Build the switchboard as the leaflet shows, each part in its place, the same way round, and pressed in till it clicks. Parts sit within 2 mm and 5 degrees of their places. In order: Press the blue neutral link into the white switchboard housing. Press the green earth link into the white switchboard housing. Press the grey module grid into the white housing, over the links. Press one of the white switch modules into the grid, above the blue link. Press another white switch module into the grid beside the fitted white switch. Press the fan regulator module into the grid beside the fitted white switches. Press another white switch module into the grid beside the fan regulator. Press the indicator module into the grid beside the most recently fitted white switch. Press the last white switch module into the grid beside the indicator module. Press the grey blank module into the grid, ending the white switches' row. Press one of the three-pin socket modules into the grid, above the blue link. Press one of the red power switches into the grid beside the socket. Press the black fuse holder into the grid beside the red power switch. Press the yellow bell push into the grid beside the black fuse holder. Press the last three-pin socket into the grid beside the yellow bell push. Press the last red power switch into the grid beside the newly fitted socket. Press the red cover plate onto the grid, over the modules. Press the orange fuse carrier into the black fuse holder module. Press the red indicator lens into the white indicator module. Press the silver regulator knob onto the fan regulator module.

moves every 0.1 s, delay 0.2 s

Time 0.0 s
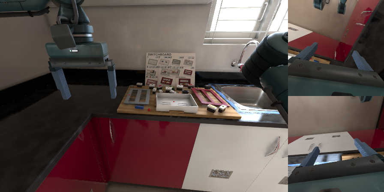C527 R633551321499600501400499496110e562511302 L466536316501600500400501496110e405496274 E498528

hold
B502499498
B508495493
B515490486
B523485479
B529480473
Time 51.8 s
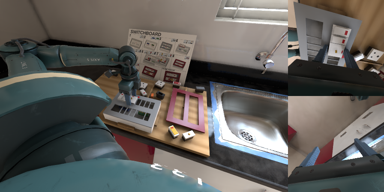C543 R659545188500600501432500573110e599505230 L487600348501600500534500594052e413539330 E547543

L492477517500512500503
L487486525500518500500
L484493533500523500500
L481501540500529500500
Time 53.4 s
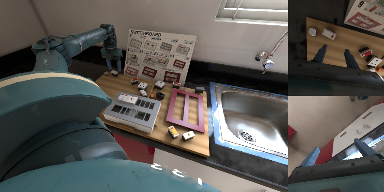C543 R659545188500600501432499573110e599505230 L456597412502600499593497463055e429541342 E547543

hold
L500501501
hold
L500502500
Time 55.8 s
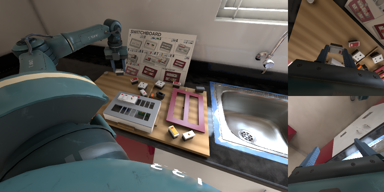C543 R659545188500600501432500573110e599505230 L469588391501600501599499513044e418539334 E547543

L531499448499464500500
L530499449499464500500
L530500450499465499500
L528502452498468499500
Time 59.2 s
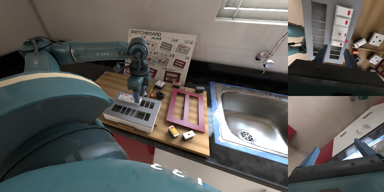C543 R659545188500600501432499573110e599505230 L498591342501600500540500592052e422540338 E547543

L541505467500521500500e550506521
L544509464500523500500e558504519
L546511463500523500500
L546511463499523500500
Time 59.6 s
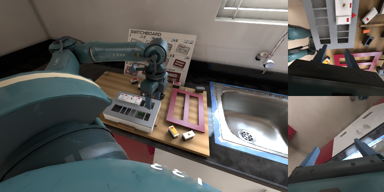C543 R659545188500600501432500574110e599505230 L513590330501600500562500578055e440543346 E547543

L546511463499523500500
L544511465500522499500
L536514472500518499500
L525516480500512499500
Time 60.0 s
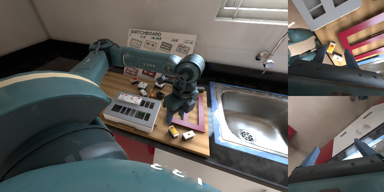C543 R659545188500600501432500573110e599505230 L534594313500600499586501551055e468546351 E547543

L513511489500506499500
hold
hold
hold
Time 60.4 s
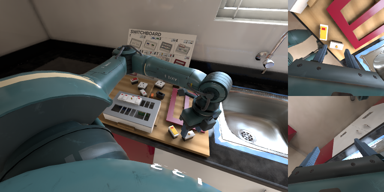C543 R659545188500600501432500573110e599505230 L545600303500600500594500533055e484550348 E547543

hold
hold
L500511501
L500520501
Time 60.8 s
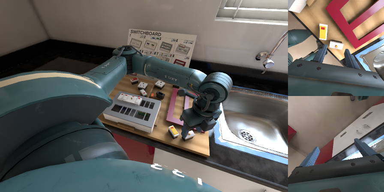C543 R659545188500600501432499573110e599505230 L545600303501600500594500533055e484550348 E547543

L500515501
L500505500500500500478
hold
hold
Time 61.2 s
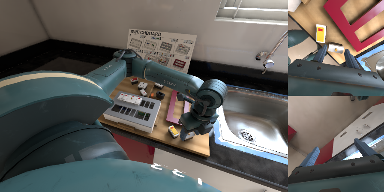C543 R659545188500600501432499573110e599505230 L545606304501600499594500533054e483552348 E547543

hold
L500497500
L499483501500502500500
L497469503500504500500
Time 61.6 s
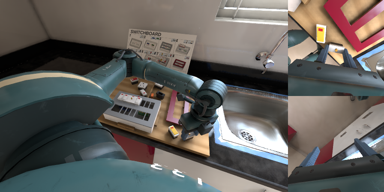C543 R659545188500600501432499573110e599505230 L545606304500600499594500533044e483553348 E547543

L493467506500510500500e493480504
L489473509500516501500
L483480514500523501500
L478487519500530500500
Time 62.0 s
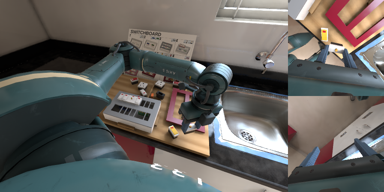C543 R659545188500600501432499573110e599505230 L543593306501600500598499522044e482547349 E547543

L474493523500537500500
L471497525500541500500
L469498525500543500500
L468499526500544501500
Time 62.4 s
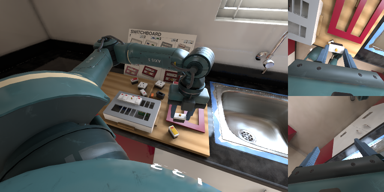C543 R659545188500600501432499573110e599505230 L533588314501600499596499473044e469543351 E547543

L469499526500544501500
L470499526500544500500
L469499526500544500500
L469499526500544500500
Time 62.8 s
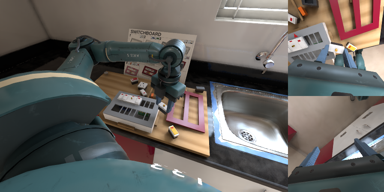C543 R659545188500600501432499573110e599505230 L519588326500600499559499419044e450543349 E547543

L469499527500544500500
L471500526501542500500
L476505520501534500500
L483510514500524500500
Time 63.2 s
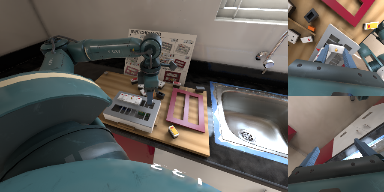C543 R659545188500600501432499573110e599505230 L506587338501600499496499400044e432541343 E547543

L491508507500513501500
L498502502
L500500500500501500500
hold
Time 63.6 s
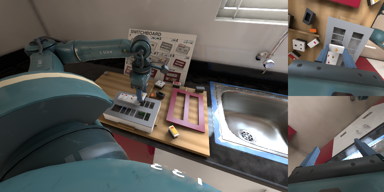C543 R659545188500600501432499573110e599505230 L499590343501600499467500406044e424540339 E547543

hold
hold
L501505500
L501509500
